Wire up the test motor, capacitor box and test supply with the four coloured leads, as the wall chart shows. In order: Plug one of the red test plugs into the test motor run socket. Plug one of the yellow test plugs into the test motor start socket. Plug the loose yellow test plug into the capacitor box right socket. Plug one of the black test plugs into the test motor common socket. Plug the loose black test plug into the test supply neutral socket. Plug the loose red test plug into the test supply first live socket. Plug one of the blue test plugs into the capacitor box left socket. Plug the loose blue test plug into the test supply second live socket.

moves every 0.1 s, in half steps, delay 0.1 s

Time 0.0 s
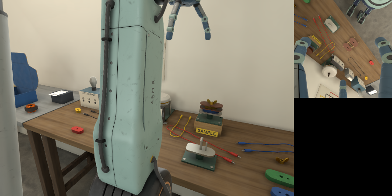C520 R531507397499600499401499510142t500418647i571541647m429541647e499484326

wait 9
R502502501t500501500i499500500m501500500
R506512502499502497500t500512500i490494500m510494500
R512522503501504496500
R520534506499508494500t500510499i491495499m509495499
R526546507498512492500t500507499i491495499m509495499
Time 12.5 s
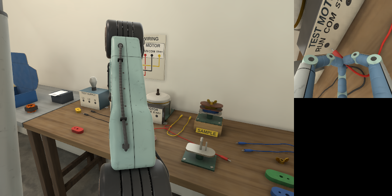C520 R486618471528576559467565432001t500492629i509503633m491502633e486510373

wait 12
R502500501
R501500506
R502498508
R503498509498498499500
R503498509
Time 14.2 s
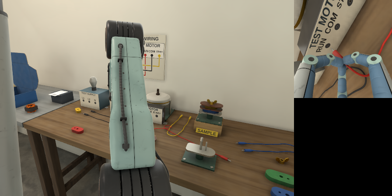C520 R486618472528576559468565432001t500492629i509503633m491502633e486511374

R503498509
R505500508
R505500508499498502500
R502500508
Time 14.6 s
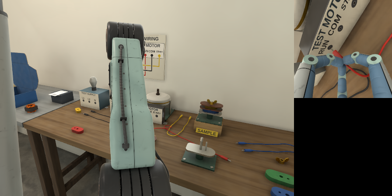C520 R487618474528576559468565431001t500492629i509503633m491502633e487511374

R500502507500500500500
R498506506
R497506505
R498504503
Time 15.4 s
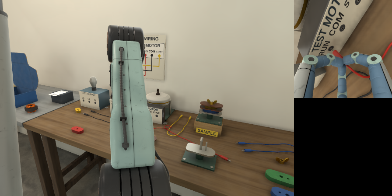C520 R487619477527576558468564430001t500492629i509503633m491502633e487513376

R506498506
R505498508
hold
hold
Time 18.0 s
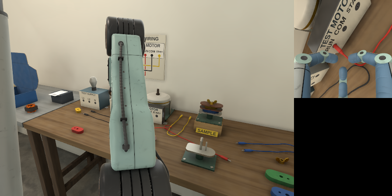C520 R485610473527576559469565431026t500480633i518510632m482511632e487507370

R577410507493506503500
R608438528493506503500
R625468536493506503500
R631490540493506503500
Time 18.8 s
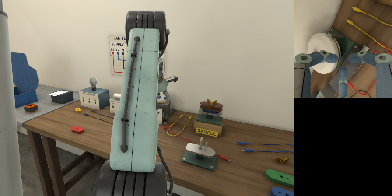C520 R529591481527582550461557428026t500479633i518511632m482511632e504506369

R595586531497504501500
R568596527
R544592524
R526576519
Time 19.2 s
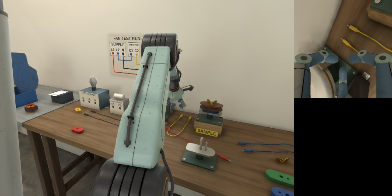C520 R550608487527584547458554427026t500479633i518511632m482511632e513519380

R516558515
R506530509
R501510503
hold
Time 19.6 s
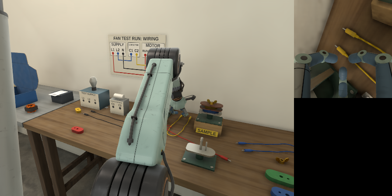C520 R554620491527584547458555427026t500479633i518511632m482511632e516528385

R498500499
hold
hold
R503510509499502502500
R505520518499504502500
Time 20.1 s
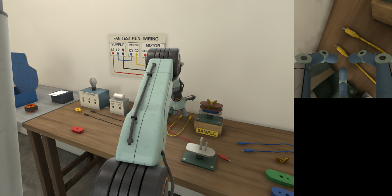C520 R554620491527584547459555427026t500479633i518511632m482511632e516528385

R506526520500504500500
R505524518
R506522513500502500500
R503524509
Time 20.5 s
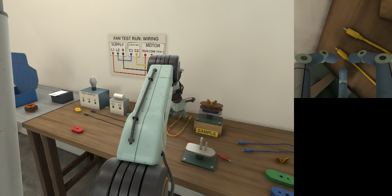C520 R555625494528584546457554428026t500479633i518511632m482511632e517534389

R501520506
R500516500
R500510500
R500508500
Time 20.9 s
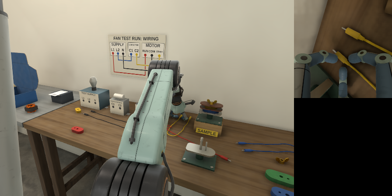C520 R555629495528584546456554428026t500479633i518511632m482511632e517538390

R500508500
Ri500501501
R502508501t500506500i496499501m504499501
hold
Ri496499501m504499501
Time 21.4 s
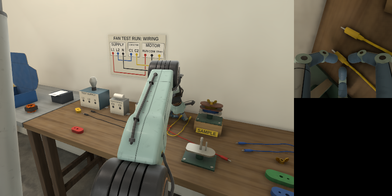C520 R555630495528584546456554428024t500480633i518509632m482509632e517538391

Rt500504500i495498500m505498500
Rt500504500i495498500
Rt500504500i495498500m505498500
Rt500498500i495498500m505498500
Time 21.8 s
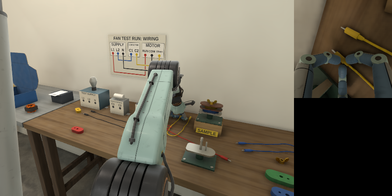C520 R555630496528584546456554428012t500486633i513507633m487507633e517539391

Rt500498500i499500500m504498500
Rt500500499i498500499m501500500
Rt500504499i497499498m503499498
Rt500505498i495498496m504499496
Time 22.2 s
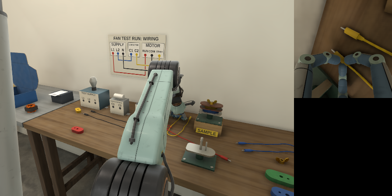C520 R555630495528584546456554428009t500485632i511505633m490505633e517539391

Ri495498497
Rt500502500m504498497
hold
Rt500500501
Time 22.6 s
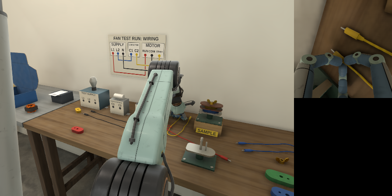C520 R555630495528584546456554429006t500489630i510505632m491505632e517539391

R500504500m504498497
R498498496
R495488492i495499497
R493470486m505498496
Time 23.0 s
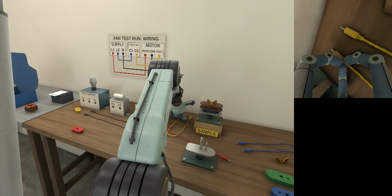C520 R555630495528584546456554428006t500489631i510505632m491505632e517538390

R490450479t500501500i494498496m506498496
R486428474t500503499i493497496m507497496
R482408472t500504498i493497495
R480390472t500504498i492496495m508496495
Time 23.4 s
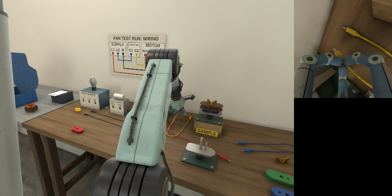C520 R553617491528584546456554429005t500490631i510505632m491504632e515529386

R479382474t500504498i491496493m509496493
R474378478t500503499i490496493m510496493
R468380484499498497500t500503499i489496493
R457386486501498496500t500504499i488495492m511495492
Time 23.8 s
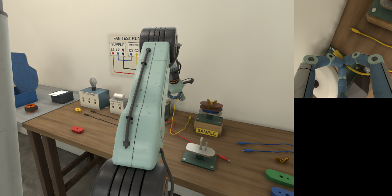C520 R547591485529584547456555429002t500493629i509504632m491503632e511514376

R444392483501498496500
R424412477501496496500t500503499i489496493m511496493
R403434473502496494500i490496493
R388462470500496493500
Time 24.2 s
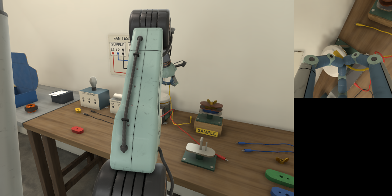C520 R533570482531582548460557428001t500493629i509504633m491503633e505504367

R380482472500496493500
R379496476502496494500
R379504481502496494500
R378520478502496494500
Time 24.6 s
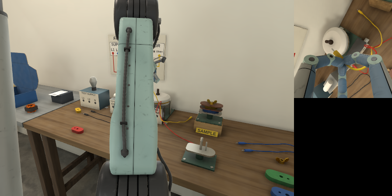C520 R507566476534580550466560428001t500493630i509503633m491503633e496498360

R393538474503496492500
R435568460503494492500
R485594450
R525604447501496498500
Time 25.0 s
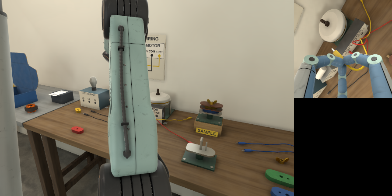C520 R489577469537576553472563428001t500493630i509503633m491503633e489497358

R548604452502498497500
R559604460
R562602471499498497500
R559594486
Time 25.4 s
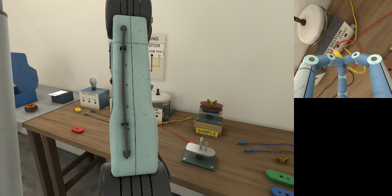C520 R499600459538575554475565428001t500493630i509503633m491503633e491497358

R550580499500500500500
R540562512
R526542519
R512522515
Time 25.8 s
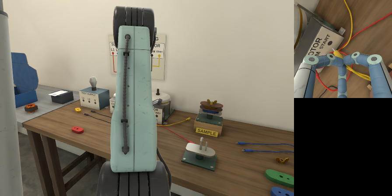C520 R509616460538575554475565428002t500493630i509503633m491503633e494503366

hold
hold
hold
R500500500
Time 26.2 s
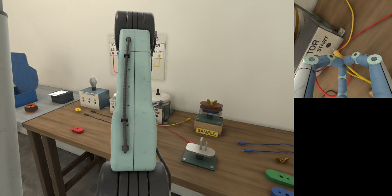C520 R510617461538575555475565428002t500493630i509503633m491503633e494505368

hold
R502500501
R503500507503498499500
R503500509504496498500
R505500508504498498500
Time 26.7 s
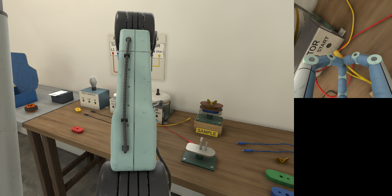C520 R510617461538574555476566428002t500493630i509503633m491503633e495505369

R505500508504498498500
R503500509
R503500509503498499500
R503502507
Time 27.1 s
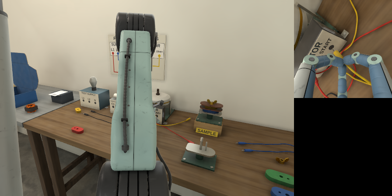C520 R511617463538572558478567430002t500493630i509503633m491503633e495506370

R499504504
R499506504
R499506504
R499506504
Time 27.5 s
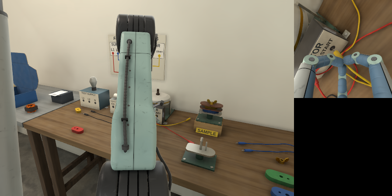C520 R512618465537572559478568430002t500493630i509503633m491503633e495507371

R499504504
R501500506
R503498507
R505498508
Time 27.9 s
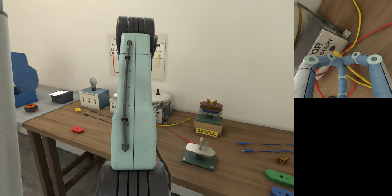C520 R512619466537572559478568430001t500493630i509504633m491503633e495508371

R505498508t500504499i489495492m511495492
Rt500504498i488494491m512494491
Rt500505497i486493489m514493489
R503500502
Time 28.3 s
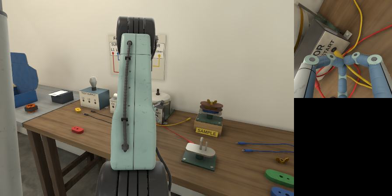C520 R512618467537572559478568430001t500494630i509504633m491504633e495508372

hold
R502500504t500506496i484492487m516492487
R503500507t500507496
R503500509
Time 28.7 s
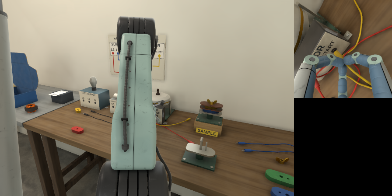C520 R512619467537572559478568430001t500494630i509504633m491504633e495508372

R505500510
R507500512
R507500514
R508500517
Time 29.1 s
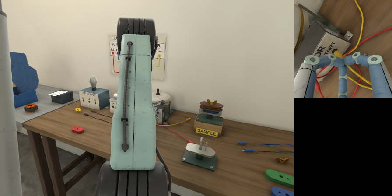C520 R513619467537572558478568430001t500495629i509505633m491505633e495509372

R510500518
R507502514
hold
hold
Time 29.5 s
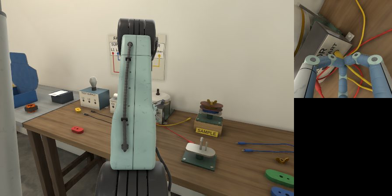C520 R513618469537572558478568430001t500495629i509505633m491505633e496509373

R504500505t500504497i485491488m515491488
R499500497t500497500i494496493m506496493
R497500493t500488503i504503498m496503498
R494496487t500485503i509506499m491506499
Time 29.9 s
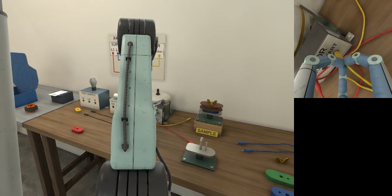C520 R513618468537572558478568430001t500494629i509504633m491504633e496509372

R489482474t500488503i510507501m490508501
R483462463i507504501m493505501
R482438450499502502500m497502501
R489422443498510503500
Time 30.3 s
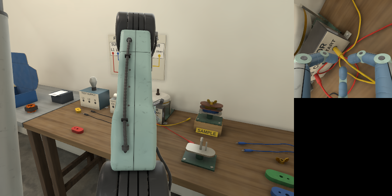C520 R511614463537572559478568430025t500479633i518510632m482511632e495504368

R522440452496534507500
R560474474493558515500
R592494512494566517500m501499500
R612502544496562517500
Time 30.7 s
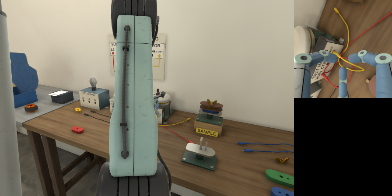C520 R516602454546575547458565436027t500479633i519511632m481511633e495497358

R618506560497558515500
R615508570501550513500
R606520579503540509500
R599534583503532507500
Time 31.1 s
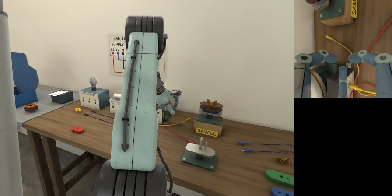C520 R540604465552582524428557460026t500479633i519511632m482510633e503509373

R580550576502520504500
R561560561502510501500
R539558539
R521550523
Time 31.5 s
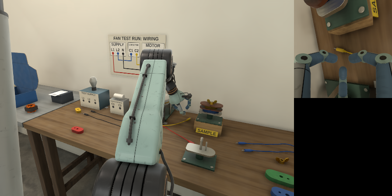C520 R558614480551584516420554474026t500479633i519511632m482510633e511532388

R510530511
hold
hold
hold
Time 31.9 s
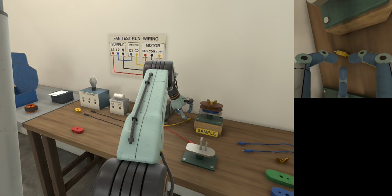C520 R561620483552584516420554474026t500479633i519511632m482510633e513538392

R507510504
R515520507502498501500t500503499i497499499m503498498
R517526506t500502500i498499501m501499500
R516524505501496498500t500502499i498499499m503498499
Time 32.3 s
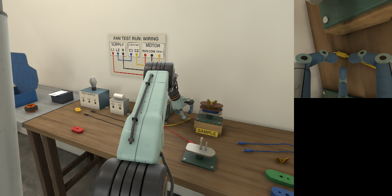C520 R563623483552584517420554474025t500479633i518510632m483510632e514540392

R509524504t500499500i501500500m500500501
R506524502t500500501i499500500
R504518501t500500501i500500501
R502514501
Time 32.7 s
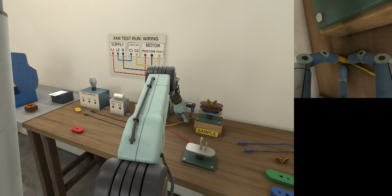C520 R565628484552584518421555472022t500480633i517510632m484509633e515544393

R500512500
R500510500
hold
hold
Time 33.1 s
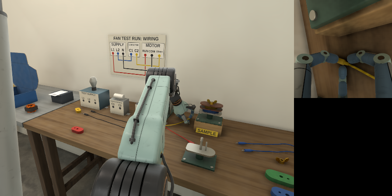C520 R565630484552584518421555472021t500481633i517508632m484508633e515545394

R502508501t500506499i496499500m505499500
hold
Rt500505500m505499500
Rt500504500i496499500m505498500
Rt500499500i496499501m505498500
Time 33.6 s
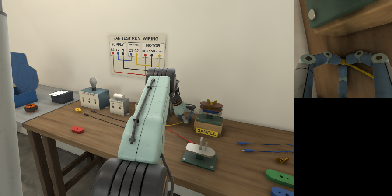C520 R565630484552584518421555472013t500486632i514506632m487506633e515545394

Ri496499501m500501500
Rt500499500i500501500m502500499
Rt500503499i497500498m504499497
Rt500504498i496499497m506498497
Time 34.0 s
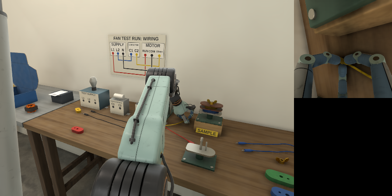C520 R565630484552584519421555473010t500485632i511505633m488506633e515545394

hold
hold
hold
R499498497500500500500i495499497m506498496
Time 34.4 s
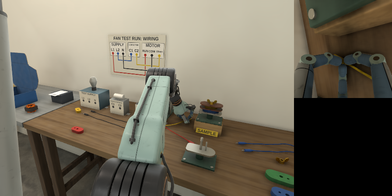C520 R565630485552584519421555473008t500488630i511505632m489505633e515545394

R495490492t500502500i494499496m507497495
R489474483i494498496
R483458475t500503500i493497496m506497496
R474442464t500503499i493497496m508496496
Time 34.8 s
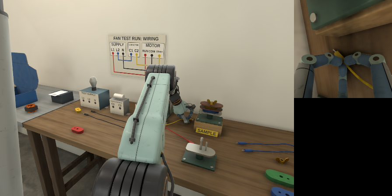C520 R564628483552584519421555473005t500489630i510505631m491504631e515541392

R462428456500500500500t500504498i492497495m509496495
R447418453500498500500t500504498i491497494m510496494
R438416452500496500500t500504498i490496494m510496493
R428420456500492500500t500504498i489496493m511495492
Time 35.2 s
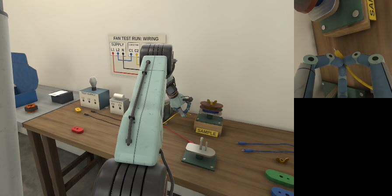C520 R556612474552583520422556472002t500492630i510504632m491503632e510523383

R419424459498488499500t500505498i488495492m512495491
R411432464499486497500t500505497i487495491m513494490
R404440468499484497500t500505497
R397452476499482497500t500506497
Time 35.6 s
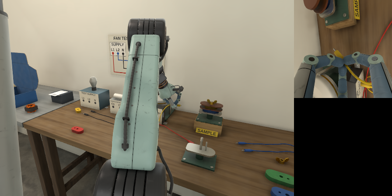C520 R539596466551582525425557466002t500493629i510504632m491504632e502507371

R390464486501480498500
R387476494501478498500t500504498i488495492m512494491
R383486500501476498500i489496492m511495492
R383494507502474497500t500503499i490496493m510495493
